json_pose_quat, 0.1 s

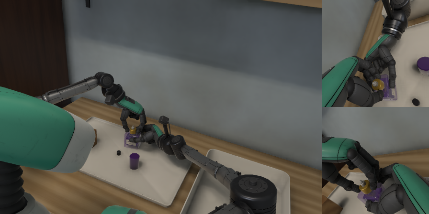R 677 -71 52, 1 91 -42, 100 -2 0, 34, tips 15 20 124, 24 69 125, 7 70 125, -10 43 56, -22 42 51. L 676 -63 84, -1 0 -100, -37 93 0, 23, tips 14 -27 124, 24 -66 125, 6 -64 126, -10 -41 58, -22 -40 53. Base. Camera -111 -278 638, 87 13 -48, 19 -98 9
{"right": {"position": [0.677, -0.071, 0.052], "rotation": [0.380, -0.600, -0.590, -0.385], "gripper": 0.034, "thumb": [0.015, 0.020, 0.124], "index": [0.024, 0.069, 0.125], "middle": [0.007, 0.070, 0.125], "ring": [-0.010, 0.043, 0.056], "little": [-0.022, 0.042, 0.051]}, "left": {"position": [0.676, -0.063, 0.084], "rotation": [0.003, 0.190, -0.982, -0.001], "gripper": 0.023, "thumb": [0.014, -0.027, 0.124], "index": [0.024, -0.066, 0.125], "middle": [0.006, -0.064, 0.126], "ring": [-0.010, -0.041, 0.058], "little": [-0.022, -0.040, 0.053]}, "base": [0.000, 0.000, 0.000]}

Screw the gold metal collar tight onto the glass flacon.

{"right": {"position": [0.678, -0.071, 0.051], "gripper": 0.020, "thumb": [0.016, 0.047, 0.116], "index": [0.023, 0.056, 0.122], "middle": [0.005, 0.057, 0.121]}, "left": {"position": [0.677, -0.062, 0.083], "rotation": [0.003, 0.403, -0.915, -0.003], "gripper": 0.031, "thumb": [0.015, -0.024, 0.124], "index": [0.024, -0.069, 0.125], "middle": [0.006, -0.071, 0.125], "ring": [-0.010, -0.041, 0.060], "little": [-0.021, -0.040, 0.055]}}
